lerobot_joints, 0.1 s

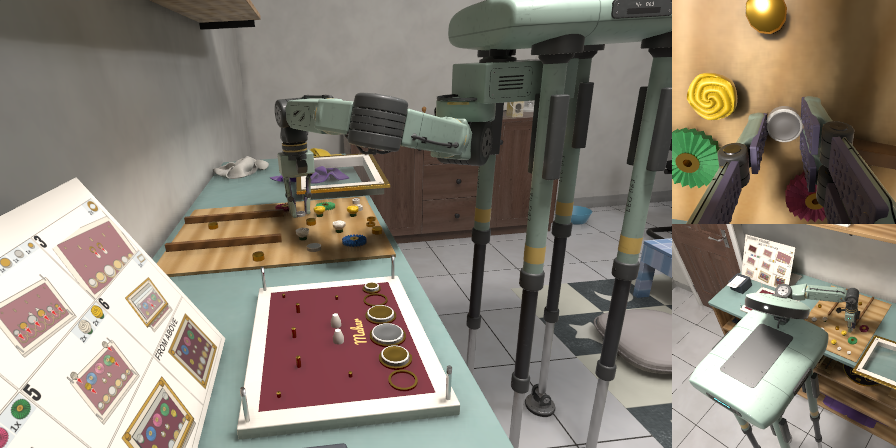R joints -50 104 85 120 -105 -88 8, 630 -85 29, 0 0 -100, 98 19 0, 25. Torso joints 572. Base. Camera 618 1007 383, -7 -93 -35, -99 9 -5
{"j1.pos": -49.6, "j2.pos": 104.1, "j3.pos": 84.6, "j4.pos": 119.8, "j5.pos": -104.9, "j6.pos": -87.7, "j7.pos": 8.4, "grip.pos": 21, "t1.pos": 571.8, "forward.pos": 0.0, "left.pos": 0.0, "turn_left.pos": 0.0}

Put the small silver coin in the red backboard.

{"j1.pos": -49.6, "j2.pos": 104.2, "j3.pos": 84.2, "j4.pos": 119.7, "j5.pos": -105.2, "j6.pos": -87.9, "j7.pos": 8.5, "grip.pos": 16, "t1.pos": 571.9, "forward.pos": -0.2, "left.pos": 0.0, "turn_left.pos": 0.0}
